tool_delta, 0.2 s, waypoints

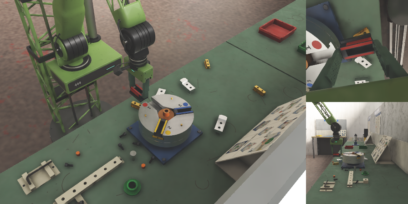R -37 727 766, 0 100 0, -67 0 74, 69. Base. Camera 838, 2 72 70, 100 -2 0

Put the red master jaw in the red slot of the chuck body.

R501496498500500500490
